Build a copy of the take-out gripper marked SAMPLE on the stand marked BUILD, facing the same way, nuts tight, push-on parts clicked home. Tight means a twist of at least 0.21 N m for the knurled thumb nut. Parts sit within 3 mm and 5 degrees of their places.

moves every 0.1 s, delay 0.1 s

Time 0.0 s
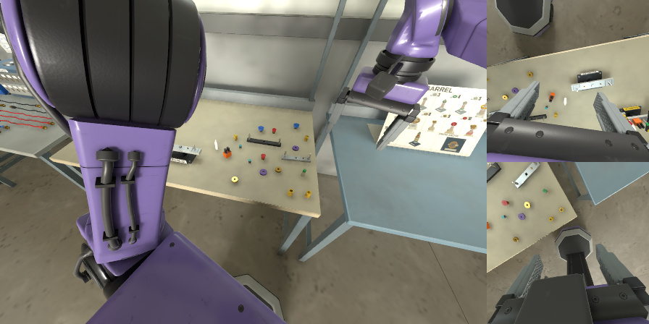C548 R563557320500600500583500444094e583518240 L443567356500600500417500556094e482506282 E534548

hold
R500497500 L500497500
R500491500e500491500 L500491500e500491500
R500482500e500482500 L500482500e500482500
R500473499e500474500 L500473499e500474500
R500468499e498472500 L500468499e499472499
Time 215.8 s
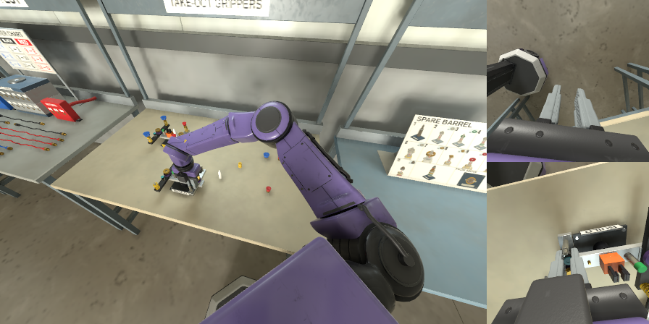C548 R448646346500600500403500525013e520554327 L372612240500600500428500570026e387582162 E470548

R500511500
R501513500499499500500
R501514500
R501513500
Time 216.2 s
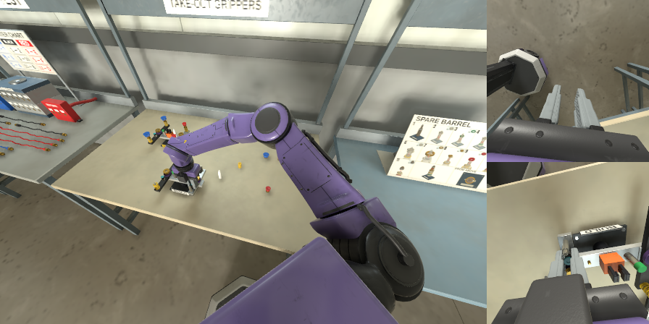C548 R447647347500600500403500525014e520555328 L372612240500600500428500570026e387582162 E470548

R501508500
R501504500
R501499500
R501496500
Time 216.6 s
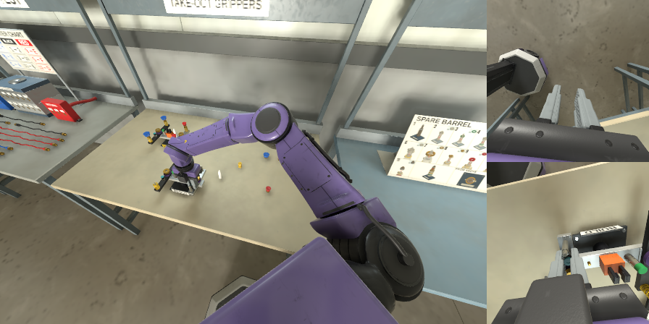C548 R448647346500600500403500525013e520555327 L372612240500600500428500570026e387582162 E470548

R501495500
hold
hold
R501495500500500500510
hold
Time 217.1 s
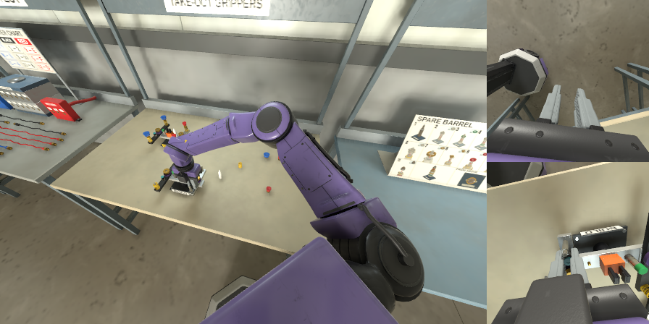C548 R448647346500600499403500524013e521554327 L372612240500600500428500570026e388582161 E470548

hold
hold
R500500500
R500495500
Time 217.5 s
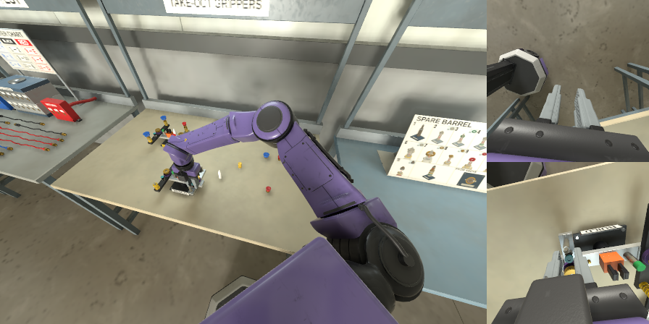C548 R448646346500600499403500524023e521554327 L372612240500600500428500570026e387582161 E470548

R500486500
R502471502
R507462506501500500516
R520470517
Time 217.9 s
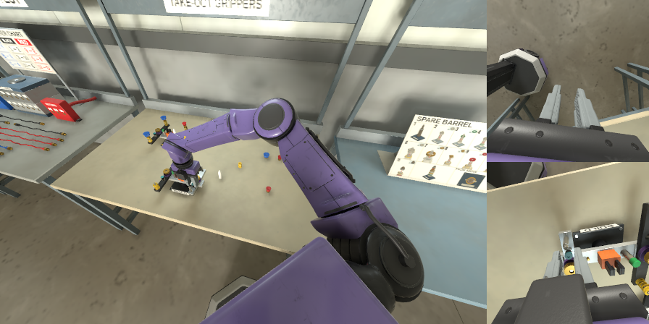C548 R448640347500600500403500524023e523549326 L372612240500600500428500570026e387582161 E470548

R534486527
R543504536
R546514539
R547518540
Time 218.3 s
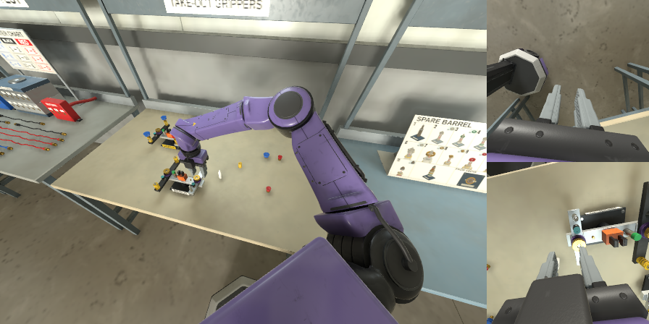C548 R459635356500600500403500524039e533548330 L372612240500600500428500570026e387582162 E470548

R547519539
R546520538e524509508
R546521538
R546522539
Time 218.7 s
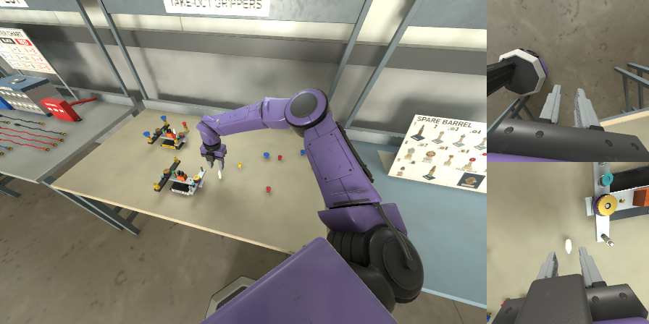C548 R475642370500600500403500524039e542551333 L372612240500600500428500570026e387582161 E470548

R545523539
R543523536
R539522532
R530517525
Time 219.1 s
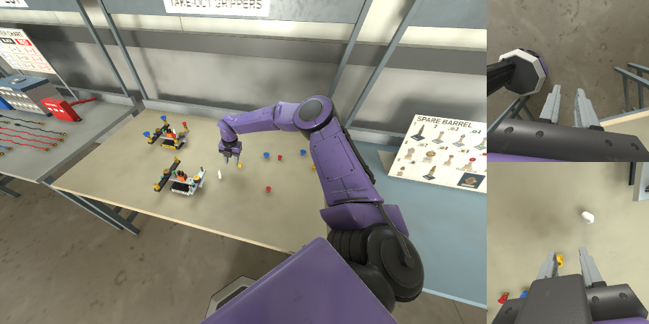C548 R491650383500600500403500524039e549557335 L372612240500600500428500570026e387582161 E470548

R520512517
R510506509
hold
hold
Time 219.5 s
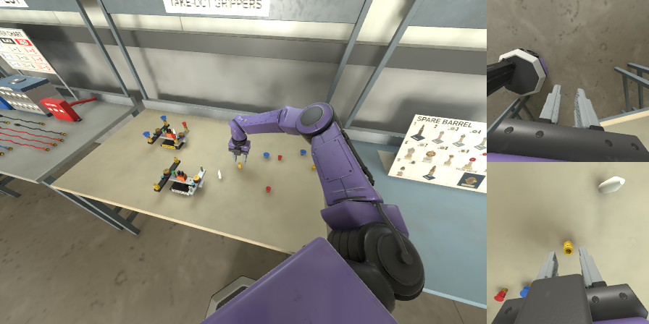C548 R497654389500600500403500524039e550560336 L372612240500600500428500570026e387582161 E470548

hold
R499505500
R498511499
R498518499
